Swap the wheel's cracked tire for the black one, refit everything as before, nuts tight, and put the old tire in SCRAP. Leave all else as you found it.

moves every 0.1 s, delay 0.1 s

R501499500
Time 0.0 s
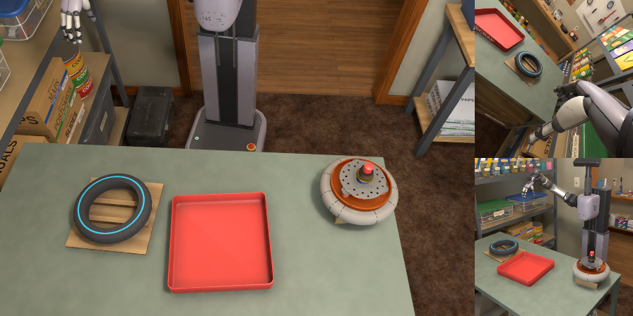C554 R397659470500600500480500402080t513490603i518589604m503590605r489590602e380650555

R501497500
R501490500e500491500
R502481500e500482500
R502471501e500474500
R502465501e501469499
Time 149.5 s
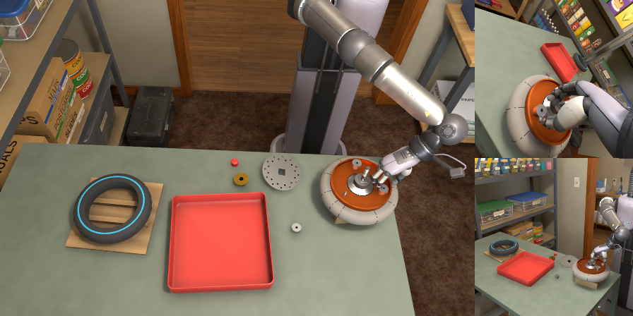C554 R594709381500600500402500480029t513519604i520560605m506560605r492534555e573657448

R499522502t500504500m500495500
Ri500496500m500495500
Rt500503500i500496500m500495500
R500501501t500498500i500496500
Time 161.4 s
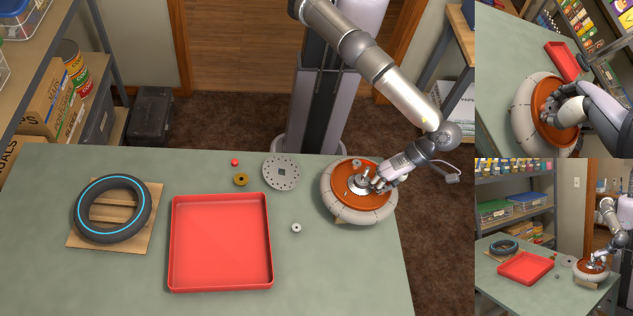C554 R593715381499600500403500474017t513524604i520553604m505554605r492534549e574657448

R500499502500452499500
R500499502500441499500e448460501
R500499502500431500500t499518494r500501499
R500499503500427500500e438474505
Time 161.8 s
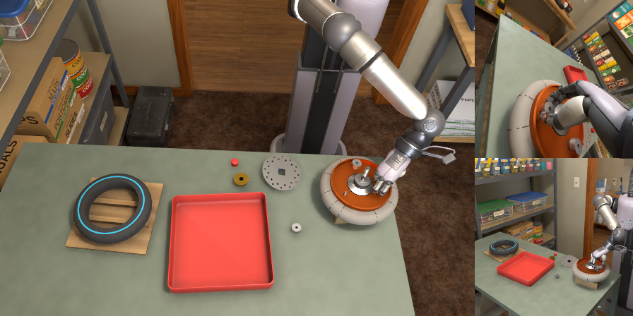C554 R593715381500600500430500429017t514523604i520553605m505553605r492535548e561644447

R499499503500425500500
R499499503500425499500
R499499503500430499500e444509504
R499499502499436499500
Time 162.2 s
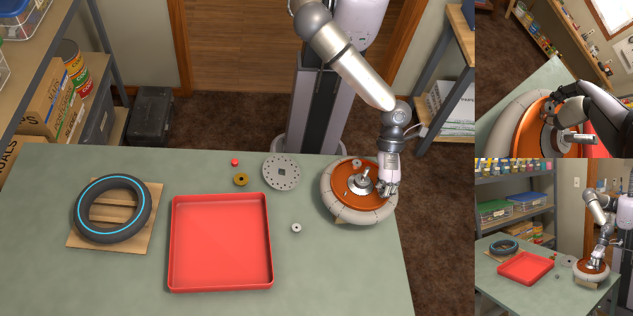C554 R593715381500600501503501400017t514524604i520554605m505554605r492536547e542637448

R499499502499442500500t498517495
R498499501499445500500e464543498
R498499501499446500500
R498499500499445499500
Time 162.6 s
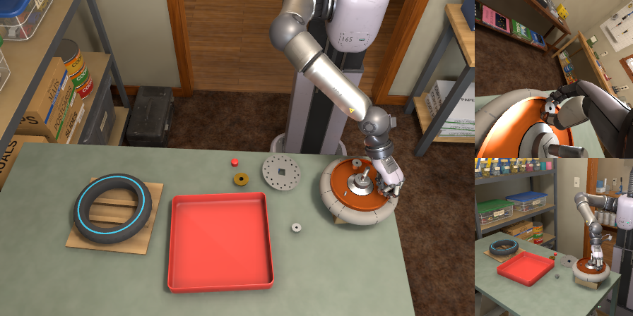C554 R593715382499600501562501421017t512524604i520554605m505555606r492536547e529645449

R498499500500442499500e502554493
R498500500500442499500
R498500499500442499500
R498500499500445498500t499514495i499492497m500491496
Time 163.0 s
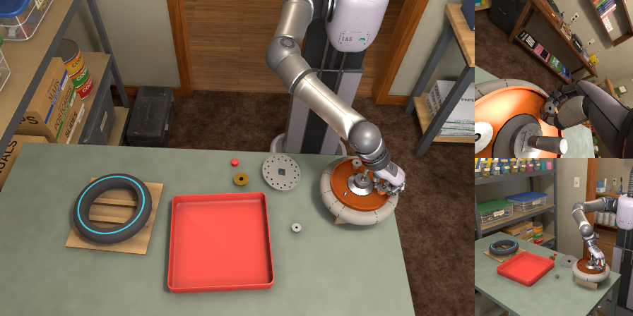C554 R593715381498600500596502471018t513524604i520554605m505555606r492536547e527661446

R499500500500457498500t499506498i499497499m500496498
R499500501501473498500t500499500i499500500m500501500
R499499501500497499500t500498500i500501500m500502500
R499499501500520500500t499497500i500502500m500503500
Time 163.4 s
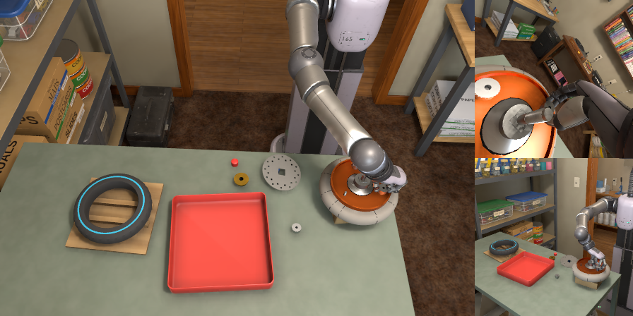C554 R593715381500600500599500514020t513523604i520556606m505556606r492536547e542666443

R499499501500538500500t499496500i500503500m500504500
R499499502500549500500t500497500e449483512
R500499503500555499500
R502499503500557499500i500500499
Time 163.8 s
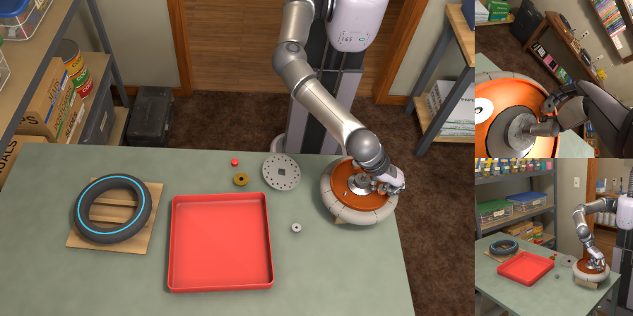C554 R592715381498600500597501476028t512519604i520560606m505560606r492536547e531663445

R502499503500556498500
R503499503500555498500
R502499503500553498500
R502499502500553498500m500501500r500499502e536451505
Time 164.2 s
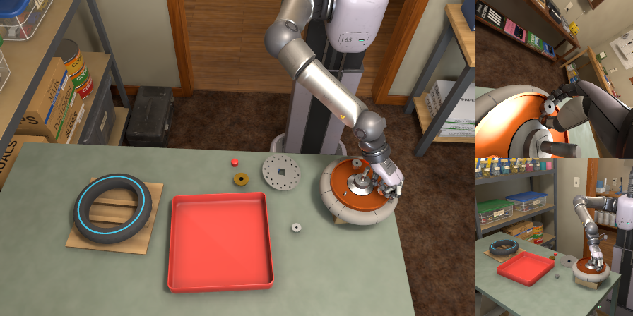C554 R593715381499600500566501425028t513519604i520559605m505560606r492536547e526650448

R501499501500557499500r500499504
R500499500499564499500m500500499r500498505e550474501
R501498499499570500500r500499505
R501498499498574500500m500499500r500500504
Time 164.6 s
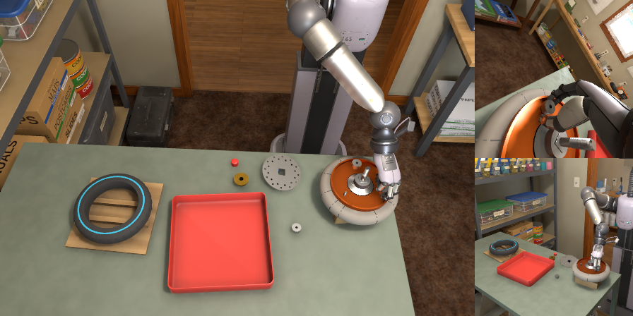C554 R593715382500600502509502400028t513519604i520559605m505560605r492534552e539636449

R501497499498576500500e559514496
R502498501499576500500i500501500r500500502
R502499502499570500500t500504500i500497500m500495500
R503500503500561500500t500500501
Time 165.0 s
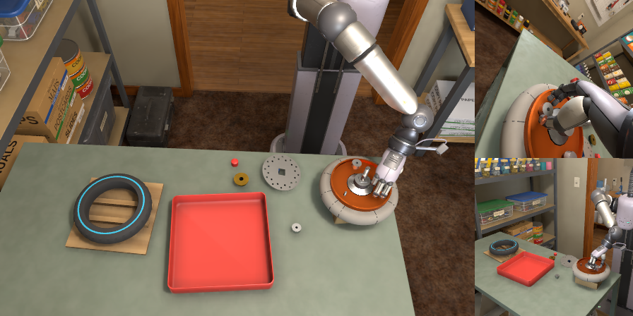C554 R593714381500600500434500425029t512518604i520560605m505559605r492534555e557638449

R502500502500553500500t500499500m500495500
R502500502500543500500i500497501m500497500
R501500503501530500500i500497501m500498500
R501499503500513500500t500502500i499500500
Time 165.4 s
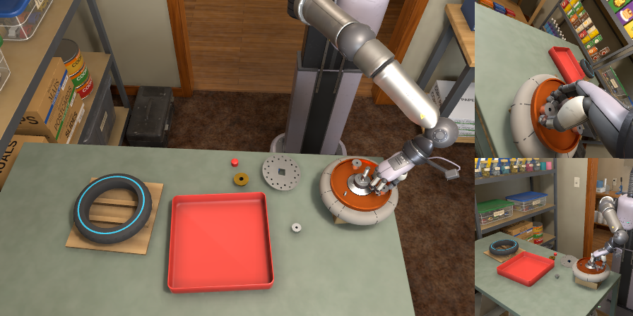C554 R593715381500600500404500473025t512518604i520556605m505555606r492534556e572652448

R501499502500492500500t501508499i499499499m500496498r500500499e489490498
R500498501500476500500t501515497i499496498m500493497r500500497
R500498501500465500500t502519494i499492497m499490495
R500498501500455500500t501511497i500496499m500493498
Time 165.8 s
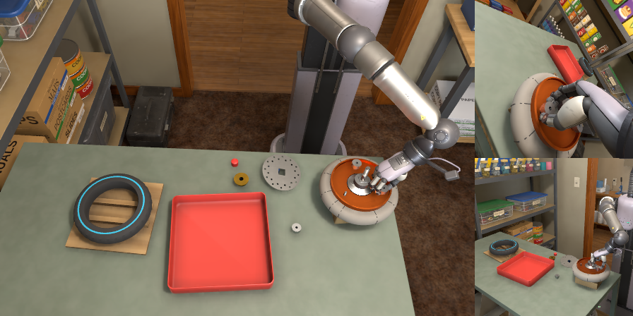C554 R593715381500600500406500466018t513523604i519554605m505554605r492534554e572654448

R500498502500443500500t500512497i500495499m500492497r500500498
R500498502500433499500t500514496m500492497r500500498e448458505
R500498502500428499500t500516495i499494498m500491496r500500498
R500498502500426499500t500519494i499493498m499490496r500500498e439480505
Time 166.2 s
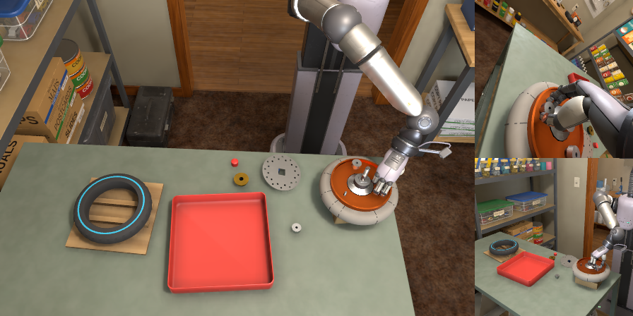C554 R593715381500600500442500419018t514523604i520553605m505553605r492534551e560640449

R500498503500425500500r500500498
R500498503500428500500t500518494r500500498
R499498502499435500500m500490496r500501498e445520499
R499498502499441499500
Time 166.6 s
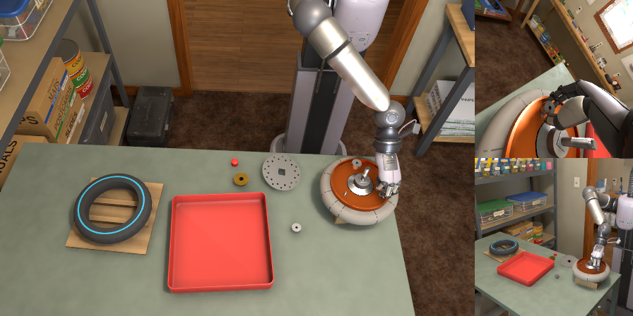C554 R593715381499600501518501402017t514524604i520554605m504553605r492534549e542635450

R499498501499445499500e454549495
R499498501499447499500t499515495i498491497m500488495r500501499
R499498501499445499500
R498498500500443499500
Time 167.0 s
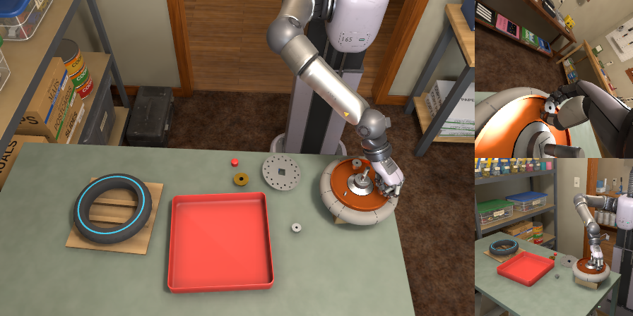C554 R593715381499600500570501429017t513524604i520554605m505554606r492535547e527647448

R498498500500441499500
R498499500500442499500
R498499500500444499500m500489495r500501500
R499499501501454498500t499507498i500496499m500495498
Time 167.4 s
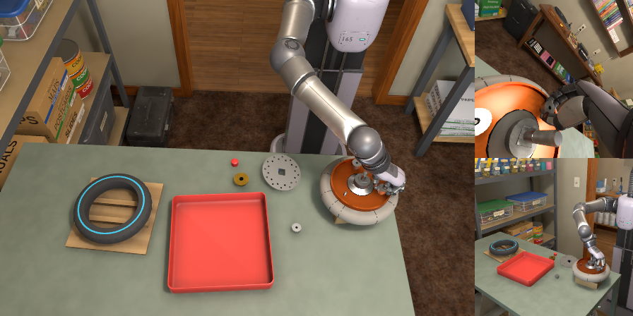C554 R593715381498600500599502483017t514524604i519555605m505553605r492536547e530662445

R499499502501469498500t499500500i500499500m500501500r500499500
R499499501501493499500t499498500i500501500m500502500r500499500
R499499501500517500500t499497500i499502500m500503500e473498503
R499499502500535500500t499497500i499503500m500503500
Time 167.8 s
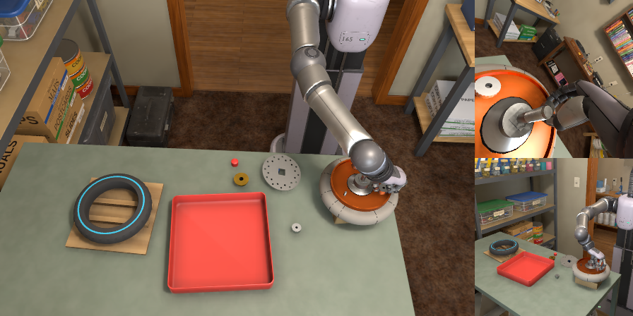C554 R593715381500600500599500513021t514522604i520557605m505556606r492535547e543666443

R499499503500547500500
R500498503500555499500t500499500
R502499503500559499500
R503499503500558498500i500499499
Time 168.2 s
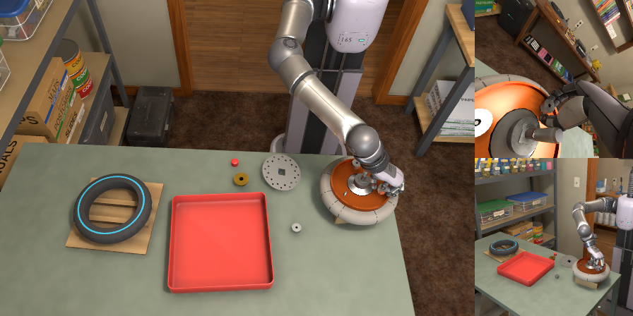C554 R592715381498600500593502463026t514520604i519560605m505558606r492535547e529661446

R503499503500556498500e512442509
R502499503500554498500m500502500r500500502
R501499502500553498500t499499500i501500500r500499504
R501499501499556499500i501500501r500499505e551457507
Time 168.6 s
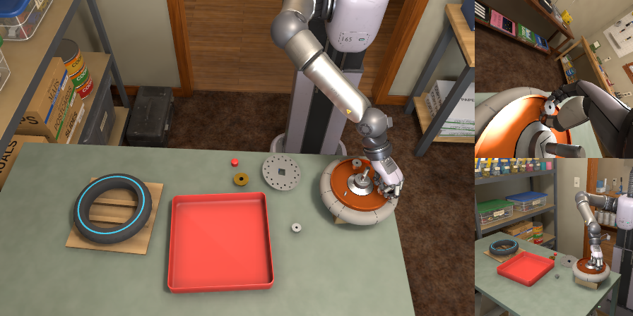C554 R593715382499600501556501417026t514520604i519559605m505559606r492535548e530644449

R500498500499563499500r500499505
R500498499499570500500m501500499r500499504
R500498499498574500500
R501498499498575500500e558516497
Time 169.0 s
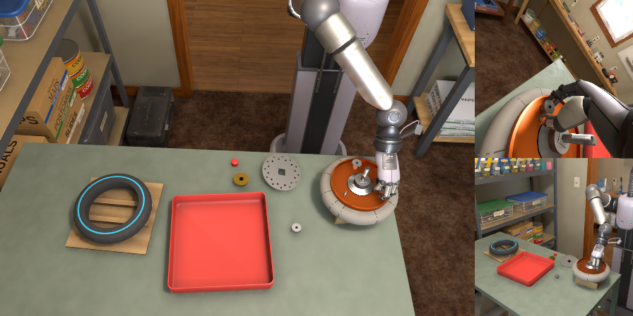C554 R593715381500600501491501400027t513519604i520559606m505560605r492534554e546632451

R502498500499576500500i500501500r500500501
R503499502499571500500t500499501i500494500m500496501
R503500503500562500500
R503500503500554500500m500495500
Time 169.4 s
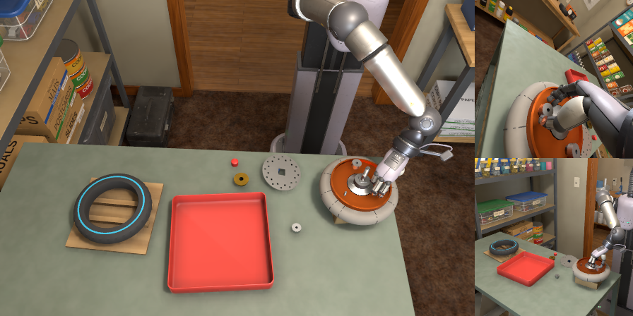C554 R593714381500600499422500437027t512517605i520556606m506558606r492533555e564639450

R502500503501545500500t500504499m500498499
R502500503500531499500t501510498i499496499m500496498r500500499
R501500503500519499500t500506500i500499500m500498500r500501500
Rt500502500i500497499m500498500
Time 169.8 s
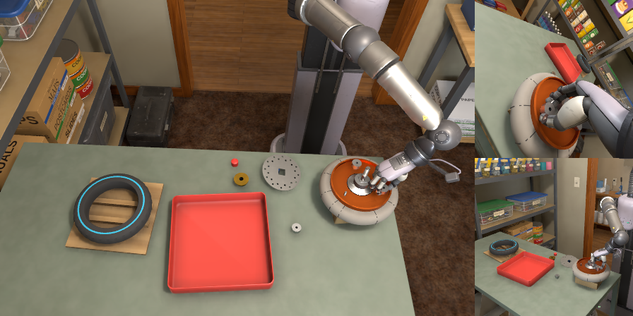C554 R593715381500600500402500479020t513522604i520553606m506555605r492534555e576655449

Rt501508498i499493498m499494498r500500499
Rt502516495i498490497m499491496r500500497
R501499502t502518494i498489496m499490496
Rt502519494i498488496m500490496r500500498
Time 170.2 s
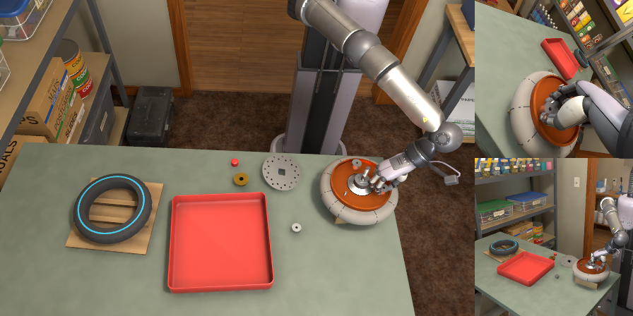C554 R593715381500600500401500484018t513523604i520552605m505554605r492534553e577658450

Rr500500498
R500499502500496500500r500500498
R500499502500486500500t501518494r500500498e484476496
R500499502500475500500
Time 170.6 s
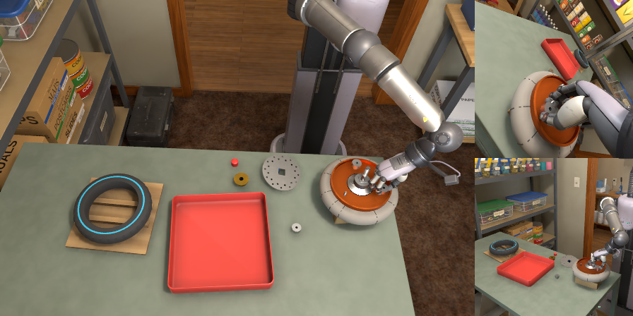C554 R593715381500600500402500482017t514523604i521552605m506554605r492534551e577658450

R500499502500466500500r500500498
R500499502500458500500e467456501
R500499502500447500500
R500498503500436500500t500519494r500501499e453456505
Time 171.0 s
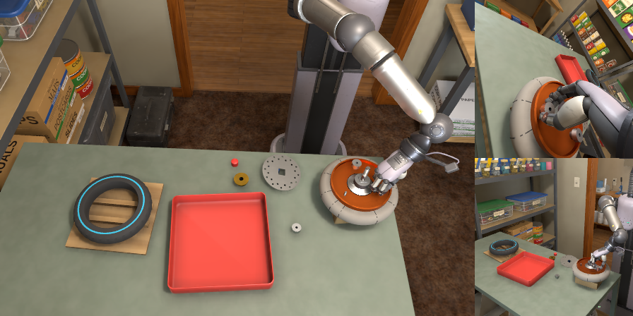C554 R593715381500600500414500449017t514522604i520551605m505553605r492534549e570646449

R500498503501428500500
R500499503501425500500
R499499504501424500500t499519494i498490497r499501499e438487503
R499499504500426499500e437502500
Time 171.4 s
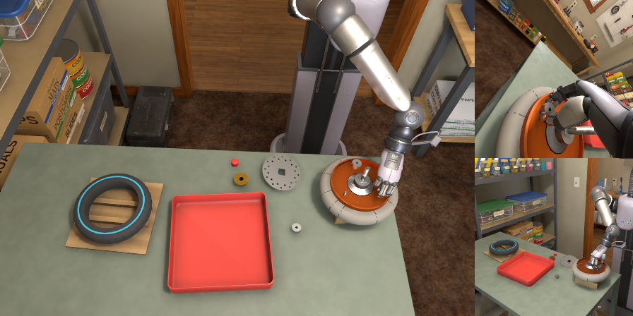C554 R593715381500600501472500404017t514522604i520551605m505553605r492535548e555634450

R499499503499433499500e439516498
R498499503499440499500
R498499502499445500500t498516495e447547494
R498499501499446500500
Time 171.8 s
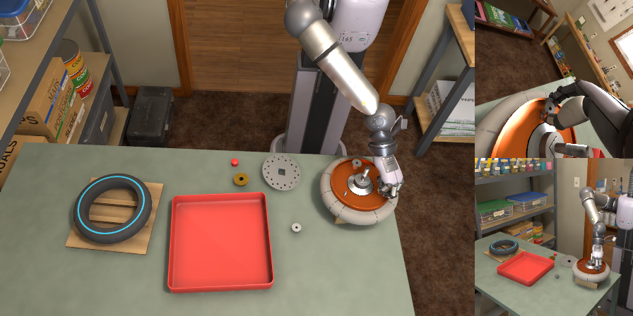C554 R594715381500600501543501410017t513524604i521552606m506554605r491536547e537636450

R497499501499445499500t499515495
R496499500499443499500t500514496i498490497
R497499500499441499500m499491497
R497499499499441499500
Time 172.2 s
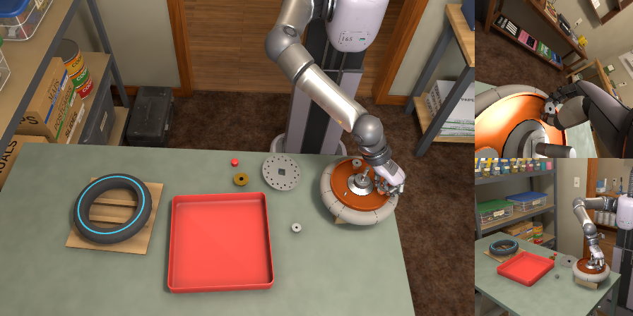C554 R594714381499600501586502448017t513523604i521552606m505554605r491536547e526653447

R497499499500442498500
R497499499500449498500t499508498i499494498m500495498
R498499500500464498500t499501500i500499500m500499500
R498499500500484499500t499499500i500501500m500501500
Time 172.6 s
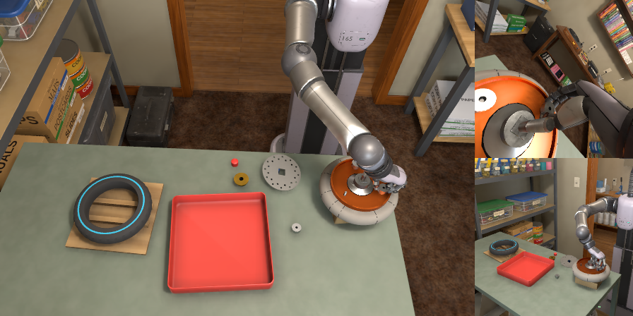C554 R593714381499600500600501506018t514523604i521553606m505554605r491536547e537664444

R498500500500509500500t499497500i499502500m500502500e484499502
R498500501500529500500t499496499i499503499m500504499
R499499502499543500500t499496500i499505499m500504499r500499501
R500498502499551499500t500499500i499505499m501504500r500499504
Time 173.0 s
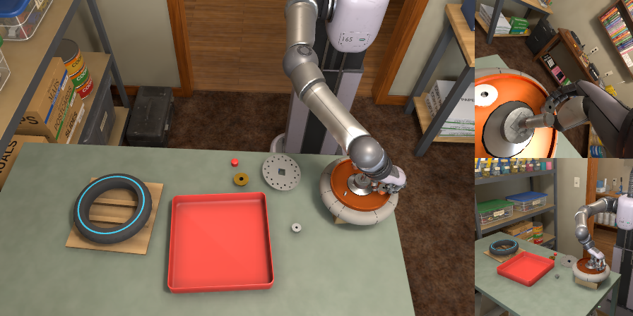C554 R593715381499600500600501497025t513520604i521557606m505558605r491536547e538665444

R501498503499556499500i499504499m500501500
R502499503500557498500i499501499r501499505e486451511
R503499503500556498500i500499500m500499500r501499504e506443510
R502499503500555498500r500499504
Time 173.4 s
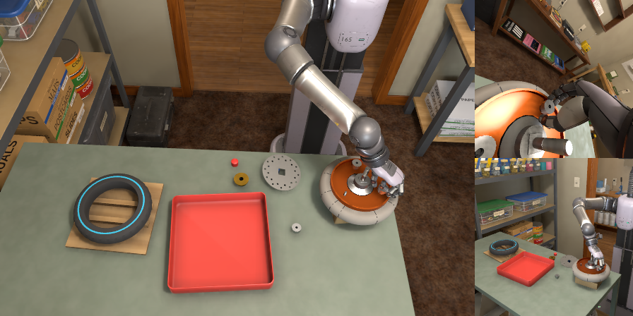C554 R593715381498600500581501442029t513519604i520561605m505560605r492534552e527654447

R502499502500554499500e543441510
R500499501500555499500i500499500
R499498500499560499500
R499498499499566499500e563477508
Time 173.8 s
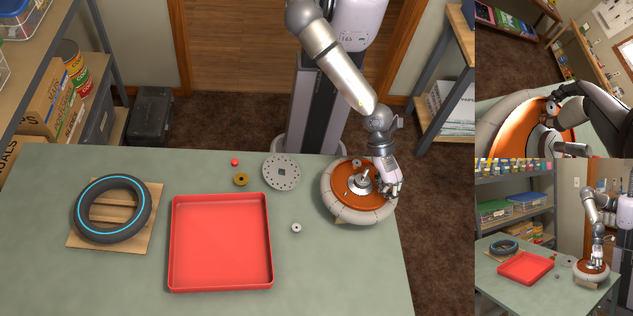C554 R593715382499600501536501407028t513519604i520560605m505560605r491534555e537636450

R500498499498571500500
R501498499498574500500
R501498500499575500500e554525496
R502499501499574500500t500503500i500496500m500496500e546540492
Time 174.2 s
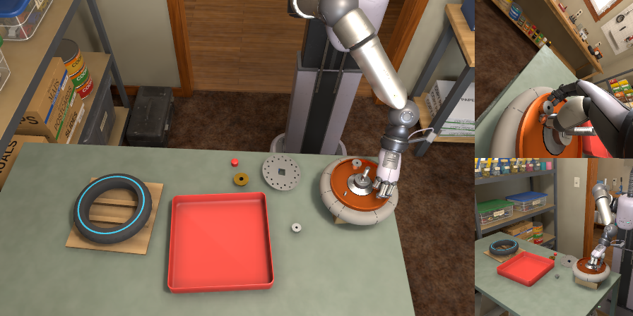C554 R593714381500600500462500408028t513519604i520560605m505560605r491534555e557631452

R503499502500566500500t500499500m500495500e536549490
R503500503500558500500i500496500m500495500
R501500503500550500500t500501500m500498500
R501500504501538500500t500507499m500498499
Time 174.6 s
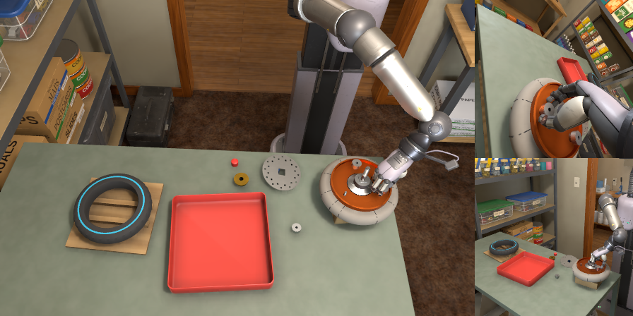C554 R593714381500600500410500456024t513519604i520555605m505555605r491534555e570644450

R501500504500525500500t501514497i499496499m500495498r500500498
R501499502500504500500t502518495i499493498m500492497e500508499
R500499501500484500500t501512497i499494498m500493497r500500497
R499498501500470500500i499493498
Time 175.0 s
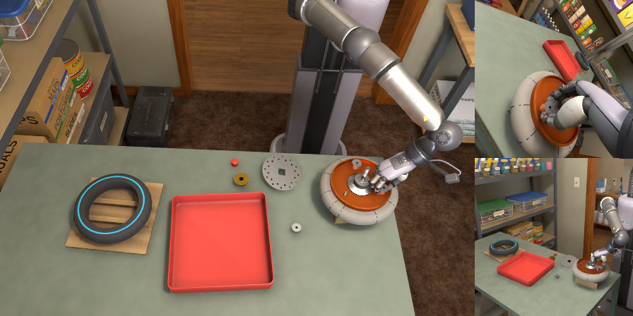C554 R593715381500600500402500478018t513524604i520555605m505555605r491534554e576656449

R499498501500460500500r500500498
R499499501500448500500t500512496r500500498e463451504
R500499502500437500500t500513496r500500498
R500498502500430499500t501516495i499494498m499493497r500501498
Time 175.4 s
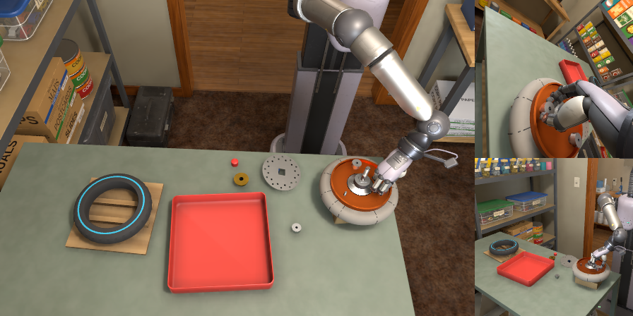C554 R593715381499600500421500438018t513523604i520553605m505553604r491534551e568643449

R500499503500426499500t501518495i499493498r500501498
R500499503500425500500r500501498
R500499503500426500500t500517495r500501498e439498500
R500499502500432500500
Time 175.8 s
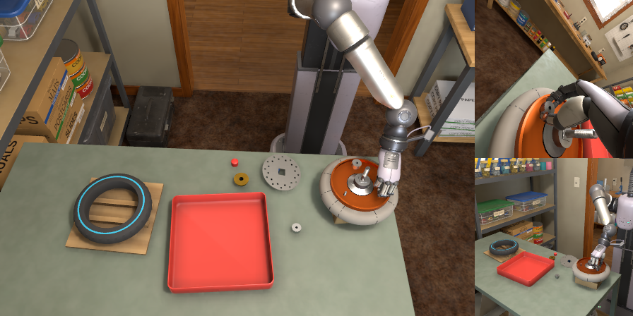C554 R593715381500600500489500401017t514524604i520555605m504554604r491535548e553631451

R500499501500439499500
R500499501499444499500t499514495i499490497m501491497r500501499
R499499501499446499500
R499499501499446499500
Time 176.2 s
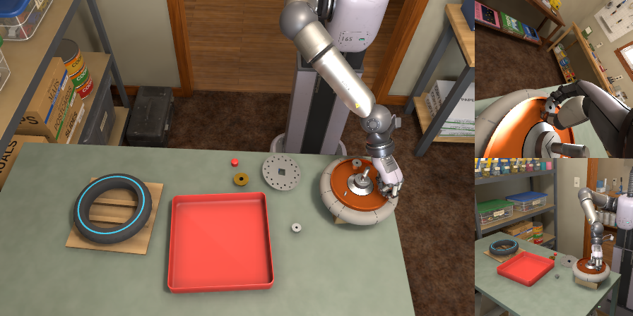C554 R593714382500600501553501415017t513525604i520555605m505555605r491536547e535638450

R499499500499444499500
R499499500499442499500
R499499500499441499500
R499499500499442499500
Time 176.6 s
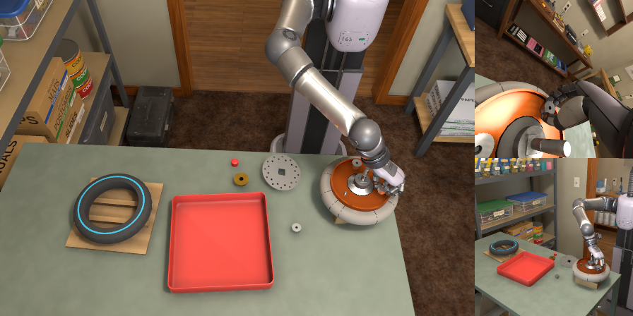C554 R593714381499600501592501460017t513524604i520554605m506555605r491536547e527655447

R499499501500447499500t500511497i499494498m499494498
R499499502500461499500t500503499i500498499m500498499
R500499502500479499500t499499500i500501500m500501500
R500499501499505500500t499498500i500502500m501502500e489500501
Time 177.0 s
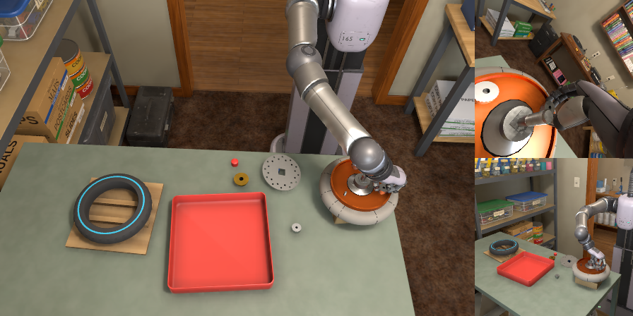C554 R593714381500600500599500512019t513524604i521555605m505555605r491536547e540664443

R499499502499527500500t499497500i500503500m500503500
R499499502499543500500
R500498502500553500500e452476513
R502499502500558499500t500499500e468461513
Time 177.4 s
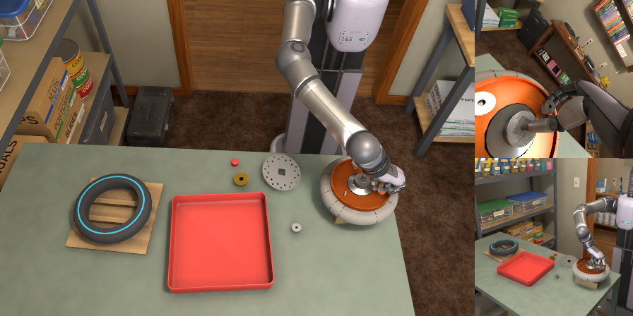C554 R592714381499600500599501485025t512521604i521559605m506559605r491536547e534663444

R503499503500558499500i499499500
R503499503500556498500
R502499503500554498500r500499502
R501499502500553498500t500499500i500501500m500501500r500499504e550436512
